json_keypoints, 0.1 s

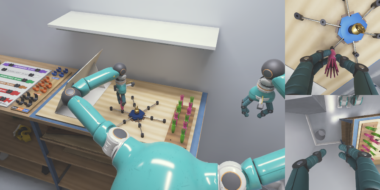R 358 -272 330, 16 1 -99, 0 100 1, 31, tips 0 -25 145, 12 24 147, -12 23 147. L 472 405 91, 1 0 -100, -73 -68 -1, 9, tips 0 15 144, 12 -11 146, -12 -12 146. Base. Camera -486 -124 975, 74 30 -60, 38 -92 0
{"right": {"points": [338.9, -273.0, 448.3, 358.0, -297.8, 329.7, 357.9, -246.7, 330.0], "thumb": [0.0, -24.7, 145.4], "index": [11.5, 23.7, 146.9], "middle": [-11.5, 23.4, 146.9]}, "left": {"points": [471.2, 404.4, 210.8, 461.4, 394.6, 90.7, 482.7, 414.4, 90.9], "thumb": [0.0, 14.7, 144.1], "index": [11.5, -11.0, 146.0], "middle": [-11.5, -12.0, 146.0]}, "base": [0.0, 0.0, 0.000]}

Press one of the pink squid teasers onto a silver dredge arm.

{"right": {"points": [338.8, -273.1, 448.3, 357.9, -297.8, 329.7, 357.9, -246.9, 330.0], "thumb": [0.0, -24.2, 145.6], "index": [11.5, 23.6, 147.0], "middle": [-11.5, 23.4, 147.0]}, "left": {"points": [471.2, 404.3, 210.6, 464.5, 397.4, 90.5, 479.5, 411.4, 90.6], "thumb": [0.0, -21.3, 120.2], "index": [11.5, 18.2, 128.8], "middle": [-11.5, 19.0, 128.0]}, "base": [-0.1, 0.2, 0.000]}
